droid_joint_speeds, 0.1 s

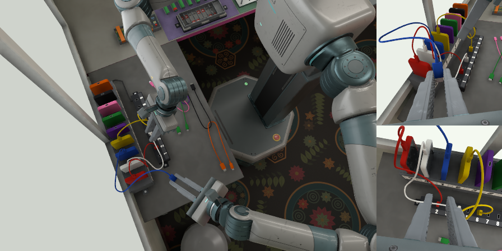R joints 80 9 -85 103 57 -92 90, 614 87 233, 40 8 -91, 4 -100 -7, 25. L joints 84 74 -97 113 120 -30 -45, 600 277 275, 41 -72 -56, -87 -49 0, 16. Torso joints 800. Base. Camera 609 389 1226, -12 -27 -96, -91 42 0

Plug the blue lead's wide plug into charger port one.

[-0.28, 0.44, 0.13, 0.50, -0.10, 0.52, -0.18, 0.81, -0.08, -0.11, -0.39, 0.37, -1.00, 0.54, 0.84, 1.00, -0.001, 0.000, 0.000, 0.00]
